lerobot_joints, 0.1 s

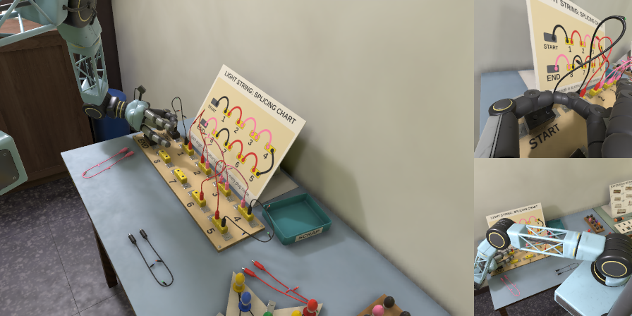R joints -23 90 12 69 -96 90 -122, 804 123 75, 47 -87 -17, -85 -49 17, 0, tips 0 -11 158, 30 117 163, 0 8 161, -30 117 163. Torso joints 707. Base. Camera -15 -559 751, 70 36 -61, 52 -85 9
{"j1.pos": -22.9, "j2.pos": 89.9, "j3.pos": 12.0, "j4.pos": 68.7, "j5.pos": -95.8, "j6.pos": 90.1, "j7.pos": -122.5, "grip.pos": 0, "thumb_x.pos": 0.0, "thumb_y.pos": -10.6, "thumb_z.pos": 158.0, "index_x.pos": 30.3, "index_y.pos": 117.0, "index_z.pos": 163.4, "middle_x.pos": 0.0, "middle_y.pos": 7.5, "middle_z.pos": 161.3, "ring_x.pos": -30.3, "ring_y.pos": 116.9, "ring_z.pos": 162.7, "t1.pos": 706.8, "forward.pos": 0.0, "left.pos": 0.0, "turn_left.pos": 0.0}

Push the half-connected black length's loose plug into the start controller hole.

{"j1.pos": -23.0, "j2.pos": 90.7, "j3.pos": 11.9, "j4.pos": 67.9, "j5.pos": -95.7, "j6.pos": 89.8, "j7.pos": -122.6, "grip.pos": 0, "thumb_x.pos": 0.0, "thumb_y.pos": -7.1, "thumb_z.pos": 155.9, "index_x.pos": 30.3, "index_y.pos": 116.9, "index_z.pos": 163.5, "middle_x.pos": 0.0, "middle_y.pos": -0.1, "middle_z.pos": 156.6, "ring_x.pos": -30.3, "ring_y.pos": 116.6, "ring_z.pos": 162.9, "t1.pos": 706.1, "forward.pos": 0.0, "left.pos": 0.0, "turn_left.pos": 0.0}
